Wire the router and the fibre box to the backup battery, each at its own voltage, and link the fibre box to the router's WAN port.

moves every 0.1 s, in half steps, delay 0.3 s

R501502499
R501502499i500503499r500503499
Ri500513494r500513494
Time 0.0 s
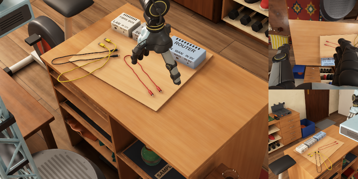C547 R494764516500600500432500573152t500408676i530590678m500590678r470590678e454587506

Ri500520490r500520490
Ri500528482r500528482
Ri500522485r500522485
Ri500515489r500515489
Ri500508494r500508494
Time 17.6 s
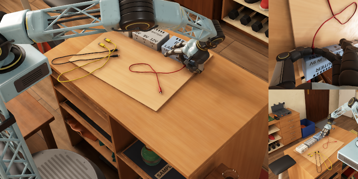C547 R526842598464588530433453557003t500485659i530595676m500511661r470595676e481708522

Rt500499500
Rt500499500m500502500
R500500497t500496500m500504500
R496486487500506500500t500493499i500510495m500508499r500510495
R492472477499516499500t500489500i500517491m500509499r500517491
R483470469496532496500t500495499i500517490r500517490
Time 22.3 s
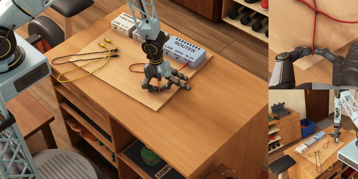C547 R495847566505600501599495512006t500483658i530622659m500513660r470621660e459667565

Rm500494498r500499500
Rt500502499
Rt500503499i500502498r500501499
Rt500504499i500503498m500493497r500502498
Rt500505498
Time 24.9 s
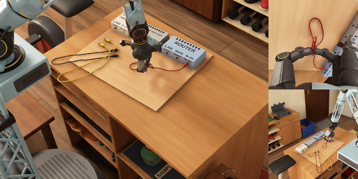C547 R481834597508597524530474592003t500484658i530609670m500511660r470612667e458657549

R480502556513440502500
R480502556514440503500t500515491m500476483r500496502
R478502558514438506500i500502498m500475482r500494503e530554476
R478502558513438507500t500516490m500474481r500493504e530558490
R480506559510440507500e528562503
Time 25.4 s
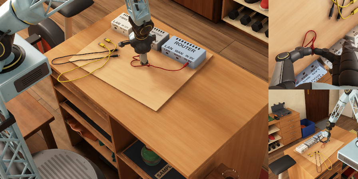C547 R475834612492594534478465591003t500484658i530607671m500511660r470607670e465665538

R482510556510444507500t500517489i500504497m500473480r500494503e528568512
R491524551507454507500e525570523
R501540544506470506500
R511542537503486503500i500505497r500497501
R519528529
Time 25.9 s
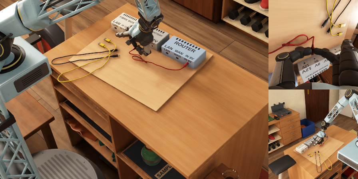C547 R469835627469589532438455564003t500484658i530603673m500511660r470599675e473680535

R518510519
R510502510500500500500
hold
hold
R501502499
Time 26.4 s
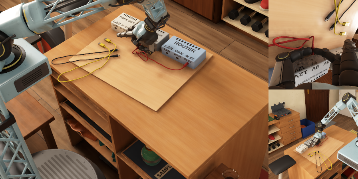C547 R472842635464588530433453557003t500484658i530607671m500511660r470595676e477693540

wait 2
R506500503t500518488m500471477
R510500510500498500500t500520487m500469475
R511502511
R510502510
R508502509
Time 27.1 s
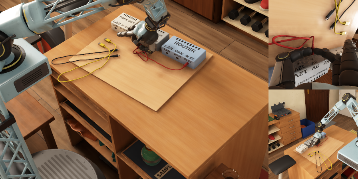C547 R473842636464588530433453557003t500484658i530608671m500511660r470595676e477694541

R510500510
R510500510
R510500510
R511500511
R513500513
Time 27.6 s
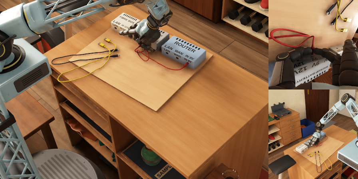C547 R475842639463588530432453557003t500484658i530608671m500511660r470595676e477695543

R513500510
hold
R504500501
R503500500
hold
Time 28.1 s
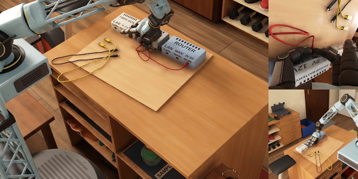C547 R476842640463588529432453557003t500484658i530608671m500511660r470595676e477696544

hold
R501500499
R500500497t500515490m500475482
Rt500505497m500490495
Rt500499500m500500501
Rm500501500
Rt500499500
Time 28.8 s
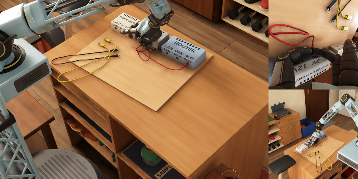C547 R476842640464588530432453557003t500484658i530608671m500511660r470595676e477696544

R501502499t500499500m500502500
R501498499t500496500m500504500
R500480494t500493500i500506496m500509500r500510495
R494460489500502500500t500493499i500507495m500510499r500519489
R480446480496514496500t500496499m500507499r500520488e477424494
R459448473490524490500i500511491m500503500r500519487e462396512
R442462472486534486500r500513490e443378550
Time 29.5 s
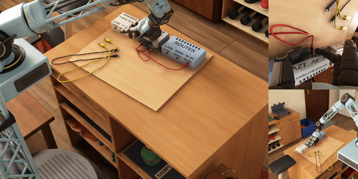C547 R476839640464588530432453557014t500479658i530610669m500517661r470599674e477695543

R434482475483540486500i500509493
R435496477482544487500i500509492r500505496e421398605
R442500478482540490500t500501501i500505496r500503498e424420605
R448498478483534491500i500503497e422434604
R451498481483532491500i500501499e418444608
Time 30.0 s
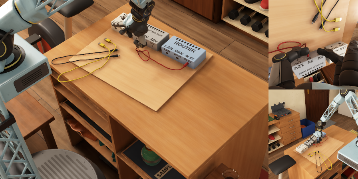C547 R464830634480594528447466577022t500476657i530620661m500521660r470622659e466671549

R451502484482532493500e412454611
R451504484480532494500i500501499e411464609
R451506484482532496500e411474606
R455522485482532496500e418492608
R458544485483528497500e429518611
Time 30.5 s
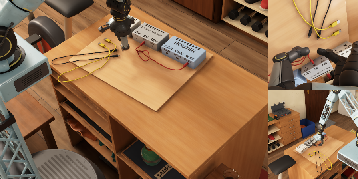C547 R451830629494598518472481594021t500477658i530624657m500521660r470625657e448655572

R470556490487518498500e452536594
R486552494494508500500
R499534499
R503518497
hold
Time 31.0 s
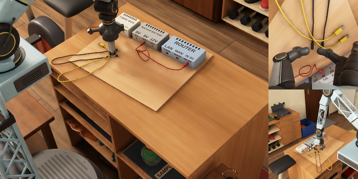C547 R442838626499600506494494600021t500477658i530625657m500521660r470625657e433656595

hold
hold
R503504497506500500500
R507508496510500502500
R509512494513500502500
R510516496513500502500t500502500m500498500
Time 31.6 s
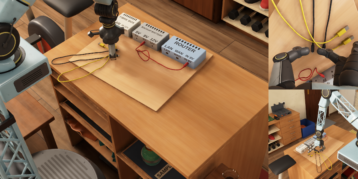C547 R442842626499600506494494600021t500477658i530625657m500521660r470625657e434659598

R506520497508500500500t500505500m500495500
R503520497m500495500
R501516499t500504500m500495500
R499510499t500504500m500495500
R500506497m500495500
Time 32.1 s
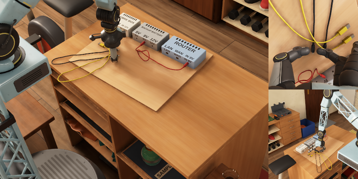C547 R443845625499599514494486599018t500478658i530625657m500520660r470625657e440662593

Rt500503500m500495500
Rt500504500m500495500
Rt500500499m500499499
Rt500503498i500498502m500495497r500498502
Rt500503498i500495504m500494497r500496504
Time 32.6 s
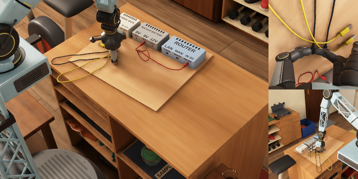C547 R443847625499599515494485599006t500483658i530625657m500513660r470625657e441664594

Ri500494505
hold
Ri500497502
Ri500498502
hold
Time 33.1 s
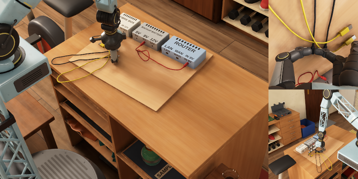C547 R443847625499599515494485599004t500484658i530621660m500511660r470622660e441664594

hold
hold
hold
hold
R506494500510496502500
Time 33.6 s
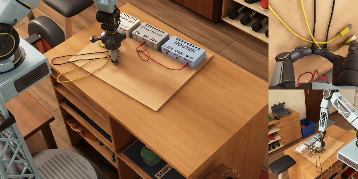C547 R443847625499599515494485599004t500484658i530618663m500511660r470621661e441664594

R511482500518494502500
R521476502523488503500
R524476507520480503500
R528480512517476503500t500505498m500493497r500499501
R530482513516474504500
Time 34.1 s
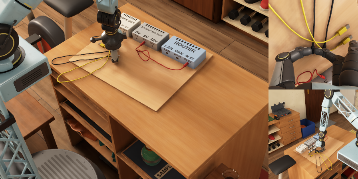C547 R444845626498598520492480598004t500484658i530617663m500511660r470621661e445664589

R531484514513472504500t500506497i500499501m500491495r500498502
R534484515510472504500
R532484516510472504500t500507496m500489494e555548399
R538482519511468506500i500500499r500499501e553558397
R545482523511460506500t500508496m500488493r500499501e552574399
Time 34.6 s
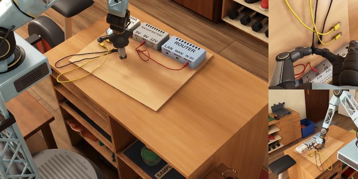C547 R450840629490594532473466590004t500484658i530618663m500511660r470620661e460667563

R553482526513454507500i500500499m500487493r500498501e549592404
R568482521510450507500e545604414
R583482508508452509500t500509495i500503497m500486492r500499501e536604431
R589492483506466506500t500510494i500504497m500485491r500495503e525584445
R584506460503484503500
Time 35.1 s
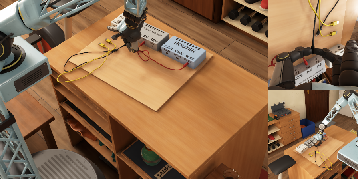C547 R460835635476591534448458574004t500484658i530613667m500511660r470617663e474683536

R567524454501494501500i500504497m500484490r500498501
R547540465t500511493m500483489r500503497
R526546483
R513540493t500512493i500502499m500482488r500506496
R503524497
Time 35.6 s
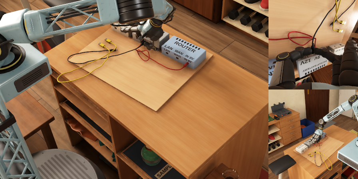C547 R480834631464588530433453557004t500484659i530612667m500511661r470608670e480703521

R501512499500502497500t500513492i500501499m500480487r500504497
R501504499
Rt500514491i500498501m500478486
Ri500496503r500498501
Rt500515491i500495503m500477485r500496503
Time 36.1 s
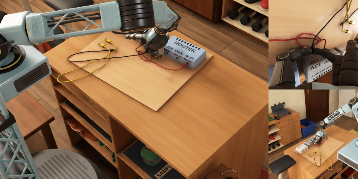C547 R483842629464588530433453557003t500484659i530613667m500511661r470613667e481709521

Rt500515490i500495503m500476484r500495503
R503500500500498500500t500516490i500498501
R506498503i500497501m500475483r500499500
R507498507500498500500t500517489i500497502m500474482r500498501
R508500509i500496502m500473481r500496502
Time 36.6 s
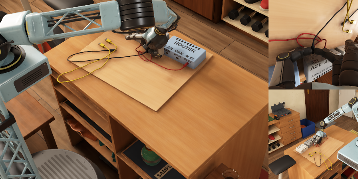C547 R483842629464588531433453557003t500485659i530608670m500511661r470609669e481709521

R508500509t500518488i500496502
R510500507i500497501m500472480r500496502
R511500509i500497501m500471479r500496502
R513500510t500519487i500498501r500496502
R513500510i500498501m500470478r500496502
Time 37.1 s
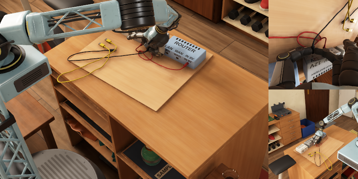C547 R484842631464588530432453557003t500485659i530603673m500512661r470604672e481709523

R513502513
R511500511t500520486i500498501m500469477r500498501
hold
Rt500521485i500497501m500468475r500498501
R506502503
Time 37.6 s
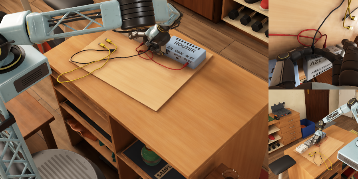C547 R486842632464588530432453557003t500485659i530600674m500512661r470599674e481710524

R504502501i500497501m500467474r500497501
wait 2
R501500499
R500502497t500517489m500474482
Rt500506497m500490495
Rt500499500m500500501
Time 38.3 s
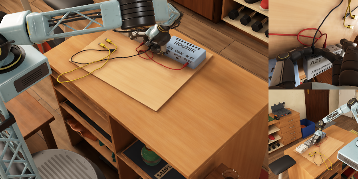C547 R486842633464588530433453557003t500485659i530595675m500512661r470595676e481710524

R500502500m500501500
Rt500499500
Rt500498500m500502500
R499498499t500496500i500502499m500504500r500502499
R496480493t500493500i500511495m500508500r500511494
R487460490499502499500t500489499i500516491m500509499r500520489
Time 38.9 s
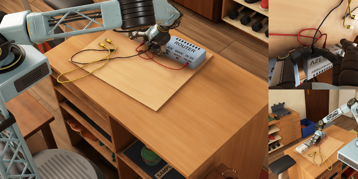C547 R486842633464588530432453557004t500484659i530595675m500512661r470595676e481710524

R463456491494514494500t500492499i500521488r500520488e487428504
R435468496490524490500t500497499i500518488m500503499r500517488e483418514
R421480502486530489500t500501500i500513491r500511491e477408539
R421490505486530489500t500502500i500506494r500508494
R426496508487528490500i500504496r500505496
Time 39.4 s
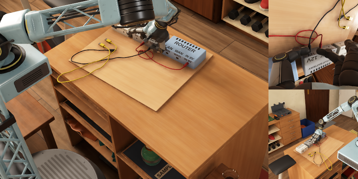C547 R483836632467589530434455560022t500475658i530610668m500521660r470612667e480702523

R428500509486528491500e452404617
R431498509486528491500e448418618
R429500508485528493500r500503497e441428622
R429500508485528493500e435436622
R429500508485528493500e431446621
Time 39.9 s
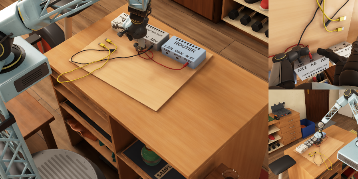C547 R464833633483595526449469580022t500476658i530624658m500521660r470623658e471678540

R428504509483530494500e429458619
R426510510482530496500e432474614
R440522511484524496500e448496596
R463532505492514497500e468512573
R487530498496506499500
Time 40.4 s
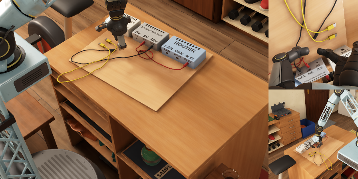C547 R446833635494599516469483594022t500476658i530624657m500521660r470623659e456663568

R497516497
R499504499
hold
hold
hold
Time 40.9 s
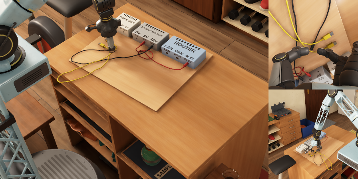C547 R438839636498600508480491598022t500476658i530624657m500521660r470623659e449664582

R501502499500502500500
R501506501500500500500
R500522503496496499500
R500534503493492499500t500502500m500498500r500502498
R501536501t500505500m500495500
R503526500
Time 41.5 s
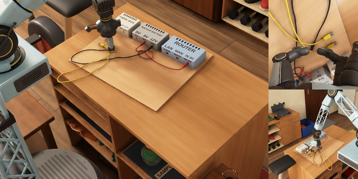C547 R437839637498600508481491598022t500476658i530624657m500521660r470623659e449665583

R500516497t500504500m500495500
R501510499t500504500m500495500
Rm500495500
R501502499t500504500m500495500
Rt500504500m500499500
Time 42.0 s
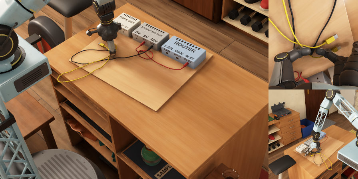C547 R437846637499600505477495597013t500480658i530624657m500517660r470622660e450671588

Rt500505500m500501500
Rt500504497i500498502m500492496r500502498
Rt500510493i500494505m500481489r500499501
Rt500516489i500493506m500472482r500495504
Ri500492506m500473482r500492506
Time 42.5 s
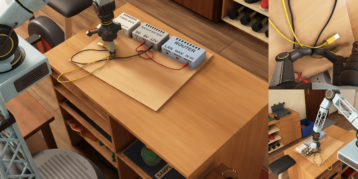C547 R437847637499600505477495597007t500483659i530624657m500514661r470622660e450671588

Ri500492506r500491507
Rt500517489i500492506r500492506
Ri500492505m500473481r500492505
Ri500492505r500496502
R497500497i500492505r500498501
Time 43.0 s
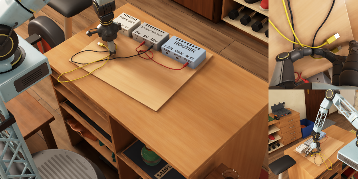C547 R437847637499600505477495597004t500484658i530616664m500511660r470614666e450671588

R490498496i500492505m500472481r500494503
R487494496503500500500i500492505r500492504
R489488494507500501500i500492504r500493504
R494486494511500503500t500518489m500472480r500493503
R503484497516500504500t500518488i500496502r500494503e483476500
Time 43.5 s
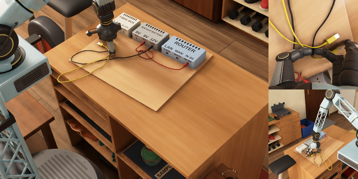C547 R437846637499600505477494597003t500484658i530605671m500511660r470607670e449670588

R506484497518498504500i500497501e490480493
R518486502518494504500
R532488505520486506500
R548492512523478509500
R555492519527470510500e483498522
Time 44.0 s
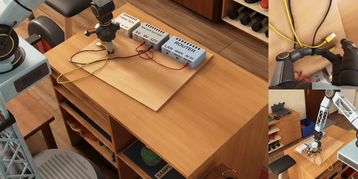C547 R435843637496599516477484596003t500484658i530596676m500511661r470596676e446665588

R546490533524466510500e480504534
R535494533521464510500e490516532
R519496537514460509500e485520542
R504500544511458506500e480524548
R494500548507458504500e474526553
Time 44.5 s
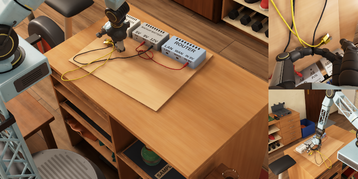C547 R445840641484593532461464585003t500484658i530595676m500511661r470595676e446664587

R492504547506462506500
R494510542503472503500
R497518534501484501500
R497514520
R501506507503498500500
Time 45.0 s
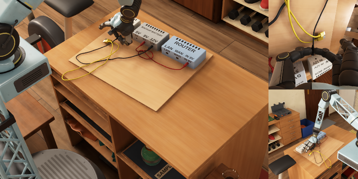C547 R446839652467589532437454562003t500484658i530595676m500511661r470595676e442670598

R503502500
hold
hold
hold
hold
